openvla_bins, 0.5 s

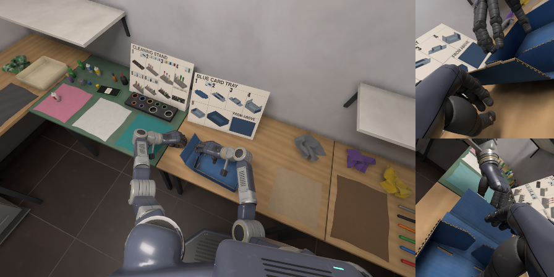R -14 92 1004, -32 34 88, -82 -57 -7, 96, tips 15 -12 123, 21 104 125, 4 105 125, -12 106 122, -27 100 104. L -141 41 1073, 41 37 84, -88 39 26, 6, tips 15 -36 124, 21 -57 125, 4 -57 125, -12 -58 122, -27 -59 109. Base. Camera 1004, 5 -50 -86

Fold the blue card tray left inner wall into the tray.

129 135 140 128 127 126 255 128 128 128 128 128 128 128 128 128 128 128 128 128 128 128 128 128 128 128 128 128 16 128 128 128 128 128 128 128 128 128 128 128 128 128 128 128 128 128 128
